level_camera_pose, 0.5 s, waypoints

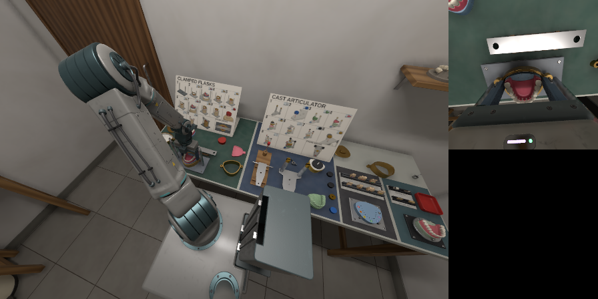R -188 681 462, 0 100 -2, 94 0 -33, 81. Base. Head -74 54. Camera 732, 0 80 59, 100 0 0
R453670366500600498594500467081 B500500500 E500500

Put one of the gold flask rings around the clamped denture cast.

R454659367500600498594500466081
